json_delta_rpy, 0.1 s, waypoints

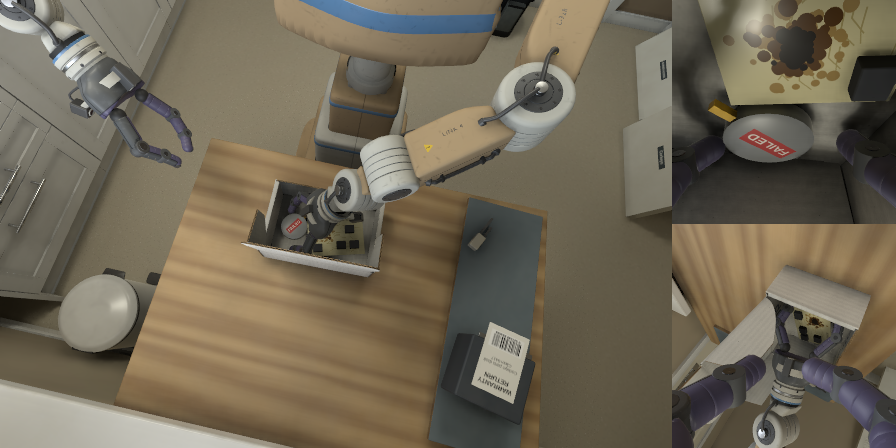R 430 -272 1051, 33 65 -69, -90 0 -43, 22, tips 0 -20 146, 0 19 146. L 466 -90 851, 14 -48 -86, 96 28 0, 71, tips 0 42 146, 0 -46 146. Base. Camera 641 5 1547, -28 -1 -96, -20 98 5

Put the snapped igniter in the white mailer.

{"right": {"position": {"x": 0.3, "y": -0.2, "z": -0.2}, "index": {"index_x": 0.0, "index_y": -0.1, "index_z": -0.1}}, "left": {"position": {"x": -1.2, "y": 2.7, "z": 45.0}, "rotation": {"roll": 0.2, "pitch": -0.1, "yaw": 0.0}, "grip": 0.53, "thumb": {"thumb_x": 0.0, "thumb_y": 0.4, "thumb_z": -0.1}, "index": {"index_x": 0.0, "index_y": 4.8, "index_z": 0.0}}, "base": {"forward": -0.2, "left": 0.3, "turn_left": 0.0}}
